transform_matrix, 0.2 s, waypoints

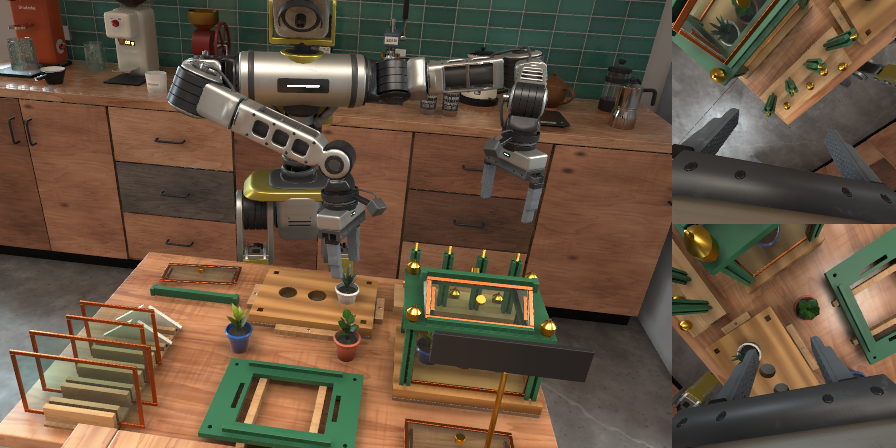R 467 67 176, 10 11 -99, 84 -54 3, 66. L 421 390 280, 0 0 -100, -94 -34 0, 110. Base. Camera 1379 -76 735, -88 12 -46, 11 99 5
right matrix: 0.534 0.839 0.103 0.467 0.832 -0.543 0.112 0.067 0.150 0.026 -0.988 0.176; gripper: 0.066
left matrix: 0.344 -0.939 -0.002 0.421 -0.939 -0.344 -0.001 0.390 0.000 0.002 -1.000 0.280; gripper: 0.110
base: 0.000 0.000 0.000

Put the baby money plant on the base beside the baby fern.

right matrix: 0.632 0.760 0.149 0.503 0.744 -0.649 0.158 0.058 0.217 0.011 -0.976 0.164
left matrix: 0.344 -0.939 -0.002 0.421 -0.939 -0.344 -0.001 0.390 0.000 0.003 -1.000 0.280
